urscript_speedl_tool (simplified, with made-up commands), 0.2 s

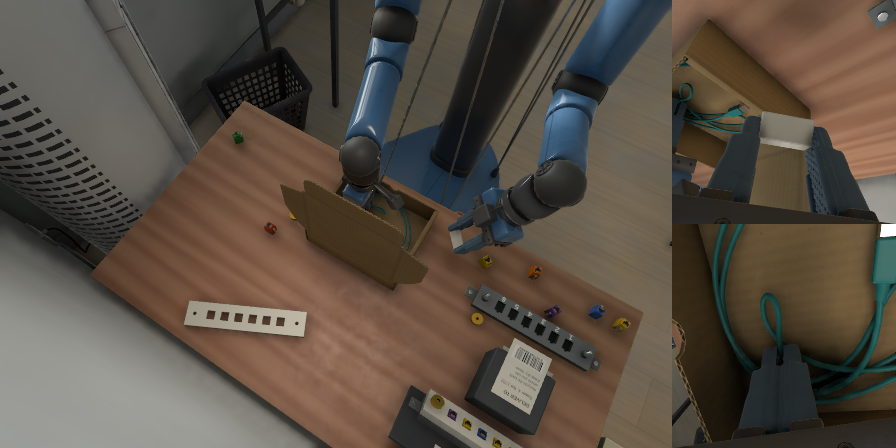R 63 916 461, 11 99 8, -52 13 -84, 3. L 238 803 320, -50 86 -7, 14 0 -99, 37. Base. Camera 944, -1 92 40, 100 1 0

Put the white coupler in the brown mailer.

right: speedl(in_tool([-0.001, -0.006, 0.005, 0.00, 0.01, 0.11]), a=5)
right: rq_move(254)
left: speedl(in_tool([0.000, 0.000, 0.000, 0.00, 0.00, 0.00]), a=5)
left: rq_move(170)
set_base([0.000, 0.000, 0.00])
